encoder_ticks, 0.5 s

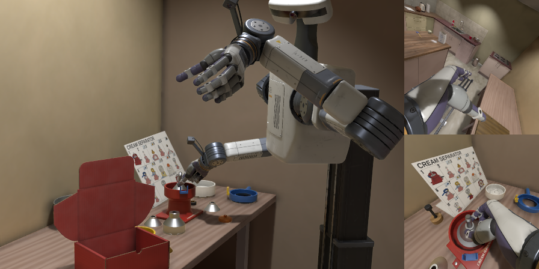R joints -41 37 19 120 -11 -68 136, 333 -554 135, 62 -14 -77, -23 -97 -1, 11, tips 15 29 124, 16 66 125, 6 44 64, -10 43 57, -22 41 52. L joints 2 88 35 130 42 -106 138, 448 512 625, 87 16 -46, 19 -98 1, 96, tips 15 12 123, 21 -106 124, 4 -106 125, -13 -107 122, -28 -104 102. Torso joints 841. Base. Camera 596 1618 723, -15 -97 -18, -99 15 3
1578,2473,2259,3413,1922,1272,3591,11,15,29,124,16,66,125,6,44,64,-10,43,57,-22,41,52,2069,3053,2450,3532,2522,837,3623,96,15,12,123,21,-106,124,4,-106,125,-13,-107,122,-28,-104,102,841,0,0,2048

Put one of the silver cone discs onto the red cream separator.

1581,2468,2251,3400,1912,1282,3596,23,15,20,124,16,74,125,6,43,70,-10,41,61,-21,39,55,2069,3053,2450,3532,2522,837,3624,96,15,12,123,21,-106,124,4,-106,125,-13,-107,122,-28,-104,102,841,0,0,2048
